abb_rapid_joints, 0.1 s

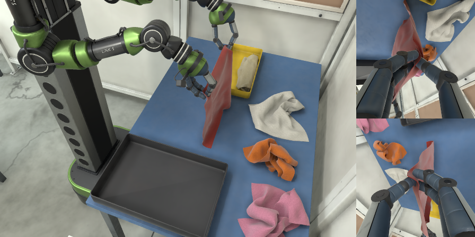R joints -19 -10 117 -19 -49 -150, 520 -94 276, 36 13 -93, -93 7 -35, 0, tips 0 -6 145, 12 3 146, -12 4 146. L joints -3 -13 119 -1 -47 -154, 521 162 276, 36 -28 -89, 92 29 28, 0, tips 0 5 146, 12 -4 146, -12 -4 148. Torso joints 825. Base. Camera 678 -722 892, -24 61 -75, 93 37 0
T_ROB_R: MoveAbsJ [-19.5,-9.9,117.5,-18.9,-49.1,-149.8], vmax, fine, tool0;
T_ROB_R: g_MoveTo 0.0;
T_ROB_R: Set_thumb [0.0,-6.2,144.9];
T_ROB_R: Set_index [11.5,3.3,146.4];
T_ROB_R: Set_middle [-11.5,4.1,145.7];
T_ROB_L: MoveAbsJ [-3.2,-12.6,119.3,-1.1,-46.6,-154.0], vmax, fine, tool0;
T_ROB_L: g_MoveTo 0.0;
T_ROB_L: Set_thumb [0.0,4.9,146.1];
T_ROB_L: Set_index [11.5,-3.7,146.0];
T_ROB_L: Set_middle [-11.5,-4.5,147.8];
Set_torso [825.1];
Set_base [0.0,0.0,0.0];

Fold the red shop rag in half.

T_ROB_R: MoveAbsJ [-20.5,-13.3,117.5,-20.4,-47.3,-147.3], vmax, fine, tool0;
T_ROB_R: Set_thumb [0.0,15.6,132.6];
T_ROB_R: Set_index [11.5,-14.5,137.3];
T_ROB_R: Set_middle [-11.5,-11.2,137.4];
T_ROB_L: MoveAbsJ [-3.2,-16.2,119.3,-0.5,-44.2,-154.6], vmax, fine, tool0;
T_ROB_L: Set_thumb [0.0,-19.4,131.2];
T_ROB_L: Set_index [11.5,12.8,137.8];
T_ROB_L: Set_middle [-11.5,16.4,136.2];
Set_base [-0.1,-0.2,0.0];
